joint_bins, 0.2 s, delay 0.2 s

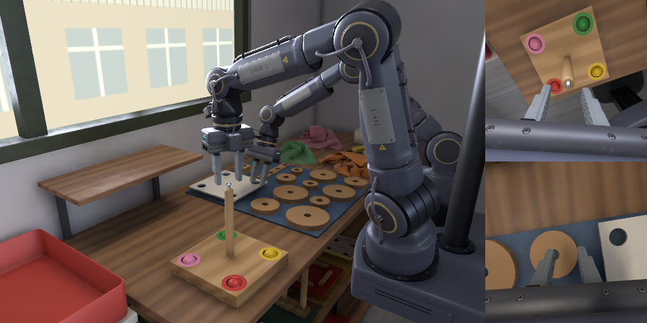R joints -23 54 -21 75 21 53 93, 574 -36 109, 2 34 -94, 100 -8 0, 32. L joints -21 14 -27 95 -15 72 152, 431 295 263, -1 1 -100, -45 -89 0, 43. Torso joints 497. Base. Camera -85 923 591, 57 -75 -34, -80 -60 0

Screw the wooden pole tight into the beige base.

143 141 124 103 121 141 118 73 130 131 128 133 129 120 128 99 128 128 128 128
